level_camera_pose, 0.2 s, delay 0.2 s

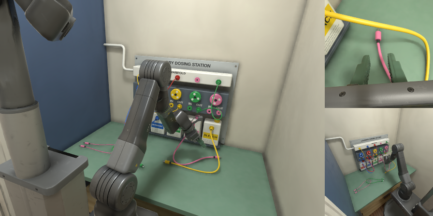R 258 554 926, 67 74 6, 10 -1 -99, 30. Base. Camera 663, 1 35 94, 100 -4 0
R565639481567574506510499401030 B500500500

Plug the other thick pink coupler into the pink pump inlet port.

R578652484570571502502500400030
